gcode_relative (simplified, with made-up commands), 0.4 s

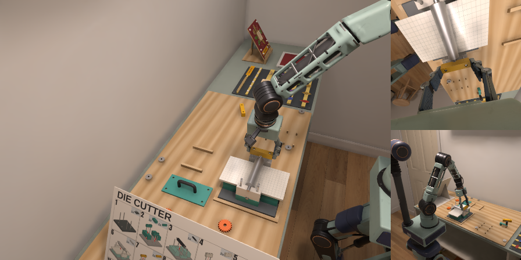R 448 -27 960, 1 -26 -97, 100 1 1, 79. Base. Camera 338 681 1657, 35 -67 -65, -90 -43 -4

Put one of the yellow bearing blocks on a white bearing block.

G91 G1 X0.4 Y-1.4 Z-15.4 A0.0 B0.0 C0.0 S69.0
